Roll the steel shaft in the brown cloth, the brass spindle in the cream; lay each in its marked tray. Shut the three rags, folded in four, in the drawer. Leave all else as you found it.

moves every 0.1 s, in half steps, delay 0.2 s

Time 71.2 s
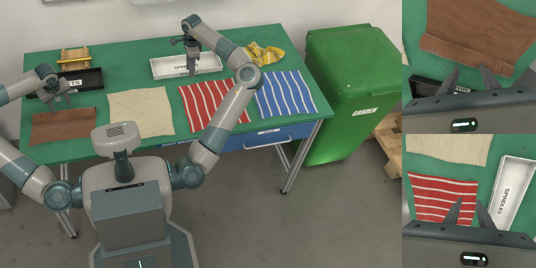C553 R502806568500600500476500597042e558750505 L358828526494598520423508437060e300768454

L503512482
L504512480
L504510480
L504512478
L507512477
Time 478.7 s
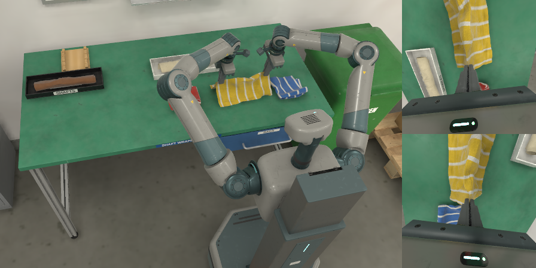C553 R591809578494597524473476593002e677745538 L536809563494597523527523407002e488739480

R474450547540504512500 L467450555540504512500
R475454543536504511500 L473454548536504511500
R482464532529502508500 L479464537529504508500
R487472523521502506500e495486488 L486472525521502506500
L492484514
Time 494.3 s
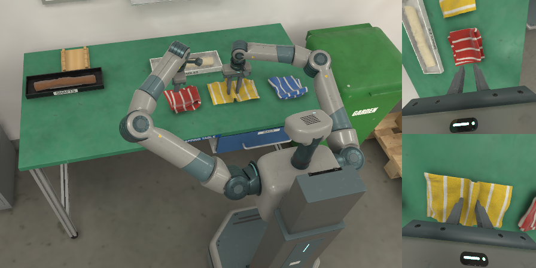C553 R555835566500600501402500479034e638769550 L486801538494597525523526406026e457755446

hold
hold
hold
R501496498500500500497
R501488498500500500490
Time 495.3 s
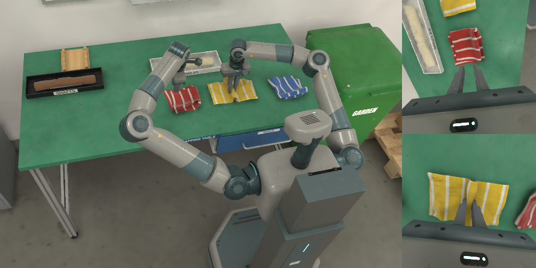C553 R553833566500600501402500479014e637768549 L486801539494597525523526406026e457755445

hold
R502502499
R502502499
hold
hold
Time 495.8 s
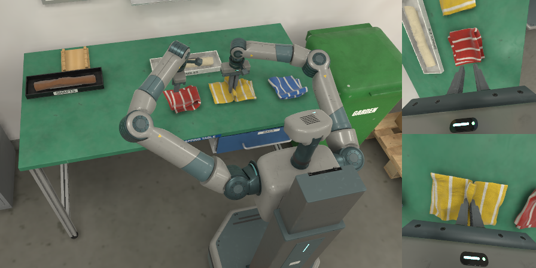C553 R553832566500600501402501479006e637768549 L486801539494597525523526406026e457755445

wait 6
R504492499
R504484499
R506470502
R506456502
R505442504
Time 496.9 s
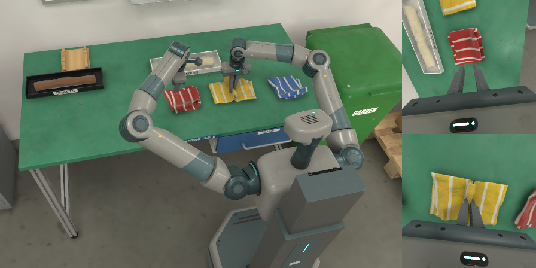C553 R554832566500600501402501479006e637768549 L486801539494597525523526406026e457755445

R507430504
R508424507
R509424511
R513428520
R515432527500498500500
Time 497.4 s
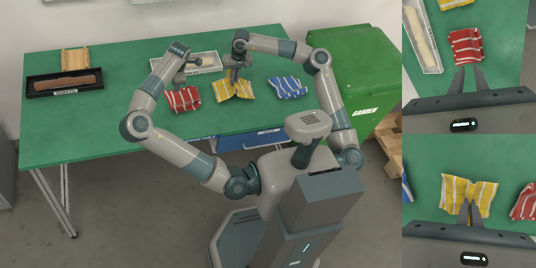C553 R554819568500600501402500479006e636763546 L486801539494597525523526406026e457755445

R518436537
R521440544
R523444549502498501500
R524446553
R524446553502498501500
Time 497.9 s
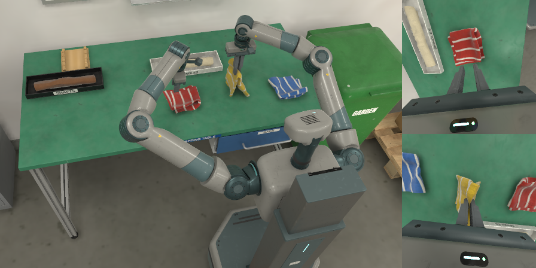C553 R557806575500600500402500478006e634759544 L486801539494597525523526406026e457755445

R525448555500498500500
R525456557
R526464560500498500500
R529474565
R531482565
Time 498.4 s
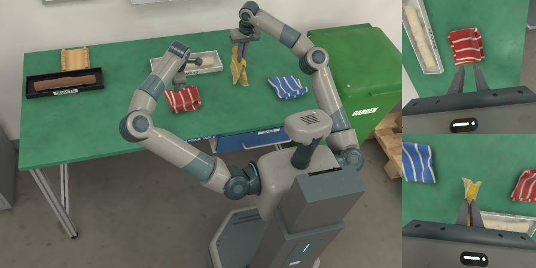C553 R561798585500600500403500477006e630758542 L486801539494597525523526406026e457755445

R530488563
R525492551
R521496535e392538456
Re415530463
hold
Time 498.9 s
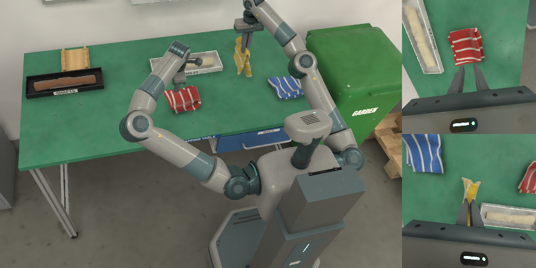C553 R566795598500600500403499476006e618761538 L486801539494597525523526406026e457755445

R507498498
hold
hold
hold
R504500495502500501500
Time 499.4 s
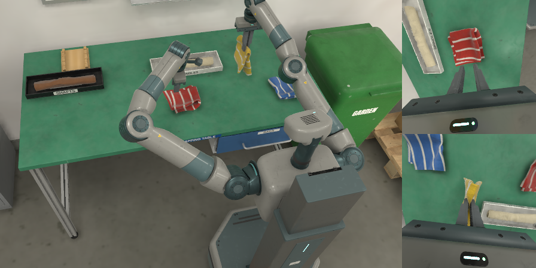C553 R567795599500600500403500476006e608764534 L486801539494597525523526406026e457755445

hold
hold
hold
hold
hold
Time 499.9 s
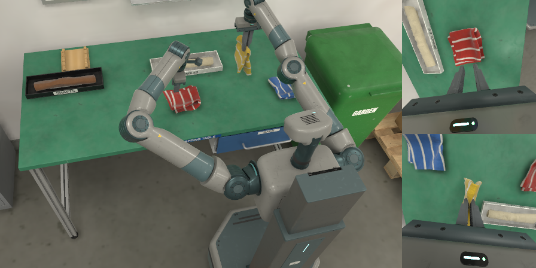C553 R567795600500600501403500476006e607764533 L486801539494597525523526406026e457755445

hold
hold
hold
hold
hold
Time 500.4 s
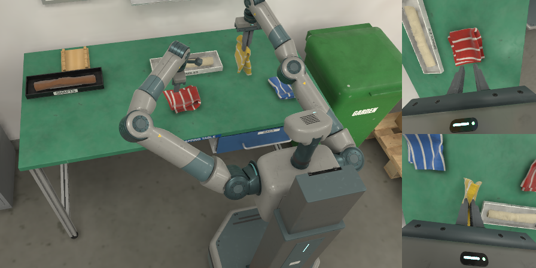C553 R567795600500600501403500476006e607764533 L486801539494597525523526406026e457755445

hold
hold
hold
hold
hold
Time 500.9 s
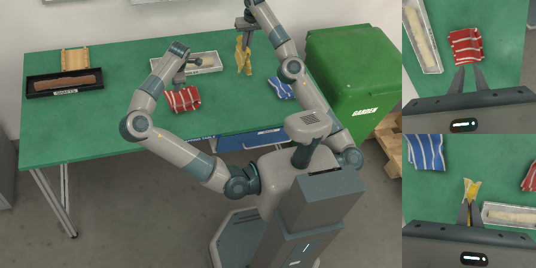C553 R567795600500600501403500476006e607764533 L486801539494597525523526406026e457755445

hold
hold
hold
B499500500
B493500500
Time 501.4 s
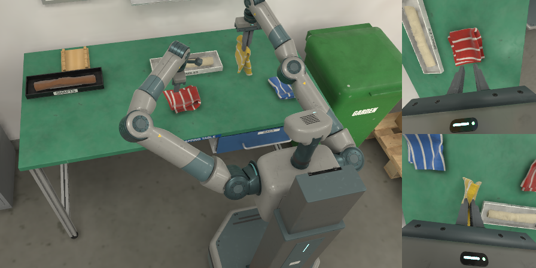C553 R567795600500600501403500476006e607764533 L486801539494597525523526406026e457755445

B482499500
B470498500
B458497500
B448497500
B440497500
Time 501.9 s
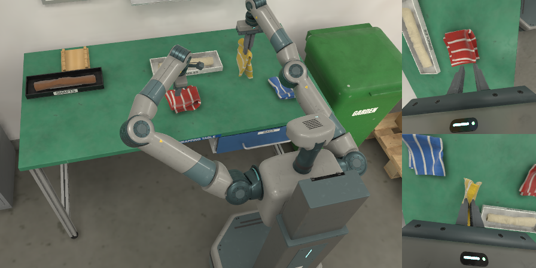C553 R569795592500600501403500476006e608764527 L488801531494597525523526406026e459755439

B436496500
B433496500
B431496500
L502498501 B432496500
Re501504504 B436496500
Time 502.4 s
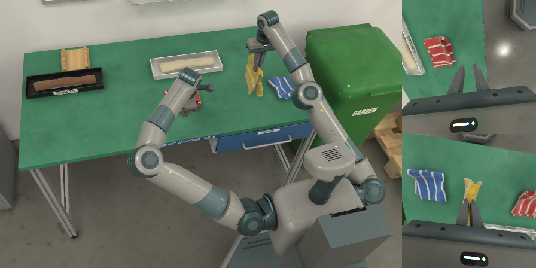C553 R579795561500600501403500476006e618764498 L498801500494597525523526406026e468755410

B443497500
B451498500
B461498500
B472498500
B484499500
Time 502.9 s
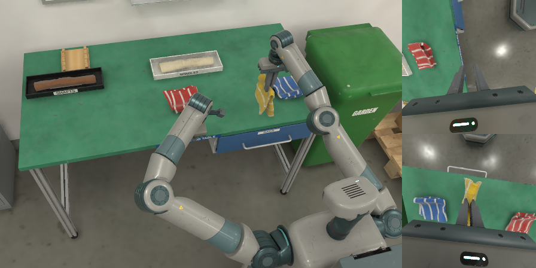C553 R588795532500600501403500477006e627765468 L506801471494597525523526406026e477755380

hold
hold
hold
hold
hold
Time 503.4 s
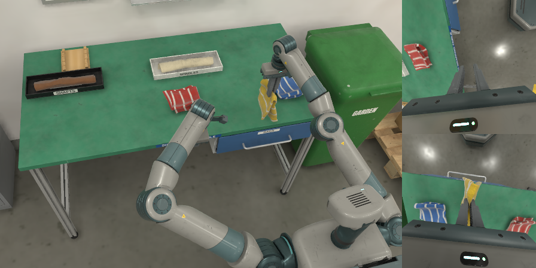C553 R589795527500600501403500477006e629765460 L508801466494597525523526406026e480755373

hold
hold
hold
hold
hold
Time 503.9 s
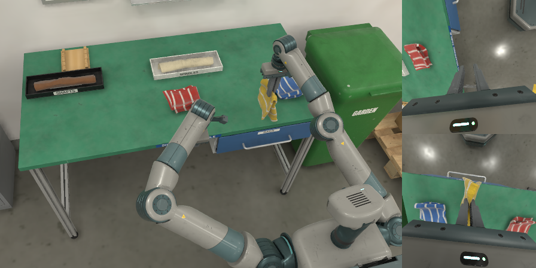C553 R589795527500600501403500476006e629765460 L508801466494597525523526406026e480755373

hold
hold
hold
hold
hold
